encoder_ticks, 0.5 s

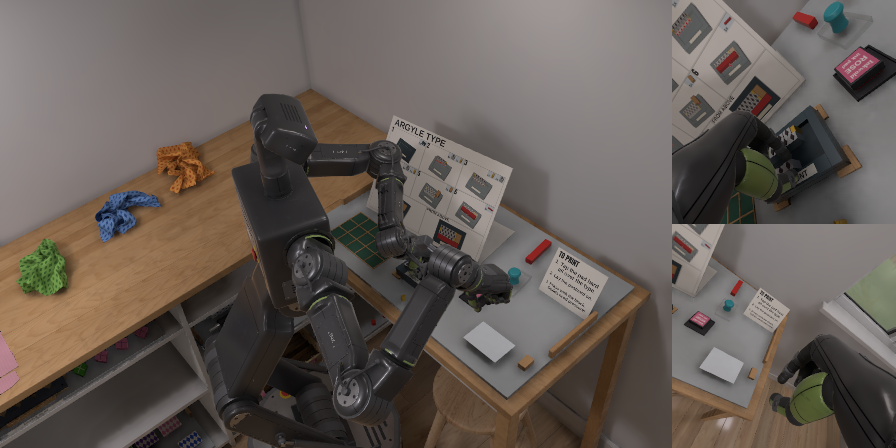R joints 129 98 -92 121 -82 88 -170, 340 -405 315, 0 -1 -100, 97 26 -1, 5, tips 15 32 124, 15 61 125, 6 43 74, -10 41 66, -21 39 59. L joints 76 -2 -100 108 51 -116 127, 347 -41 58, -6 14 -99, -93 -37 0, 5, tips 15 -32 124, 16 -59 125, 7 -45 64, -10 -41 58, -22 -41 52. Torso joints 454. Base. Camera -145 -1233 1438, 17 72 -67, 94 -32 -11
3513,3167,1003,3425,1114,3047,118,5,15,32,124,15,61,125,6,43,74,-10,41,66,-21,39,59,2915,2022,907,3277,2627,731,3492,5,15,-32,124,16,-59,125,7,-45,64,-10,-41,58,-22,-41,52,454,0,0,2048

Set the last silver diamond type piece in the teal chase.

3513,3166,1003,3428,1113,3046,121,5,15,33,124,15,62,126,6,43,74,-10,41,65,-21,39,59,3039,2167,879,3425,2666,879,3409,13,15,-27,124,15,-67,125,7,-42,70,-10,-40,64,-22,-40,56,455,0,0,2048
